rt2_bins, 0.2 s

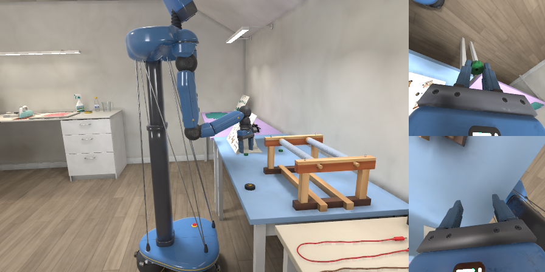R 410 -144 933, 4 0 -100, -83 -55 -4, 68. L 119 545 995, 2 22 -97, -44 88 19, 28. Base. Camera 92 -1612 1371, 5 97 -23, 100 -6 -3

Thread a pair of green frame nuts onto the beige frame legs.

0 134 151 125 126 130 157 70 128 128 128 128 128 128 255 128 128 128
